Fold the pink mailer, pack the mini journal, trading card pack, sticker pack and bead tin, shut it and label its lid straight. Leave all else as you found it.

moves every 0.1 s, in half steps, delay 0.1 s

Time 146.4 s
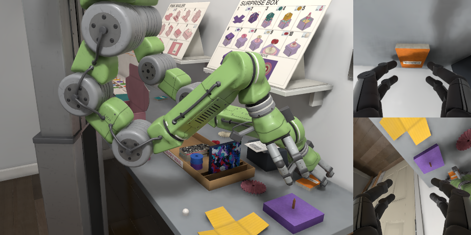C518 R569579410550587496508500600081t519452646i518548647m482548647r482452647e477572425 L616621474557573537446500584060t518537646i518461647m482462647r482538646e516562494

L494508503t500494499i500509499m500509499r500491499
Lt500488498i500517497m500516497r500484497
R498498502 Lt500484497i500523495m500522495r500478495
L498506502500500502500
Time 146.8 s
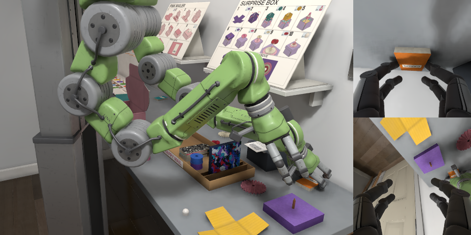C518 R568579409550586496508500600081t519452646i518548647m482548647r482452647e477572425 L616623474558573537446501584050t518532646i518466646m482474645r482526645e517563494

Lt500485497i500523495m500511497r500489497
Lt500488498i500518497m500500501r500500501
L497500504t500490499i500513499m500494503r500506503
L497478504t500492499i500510499m500490503r500509503
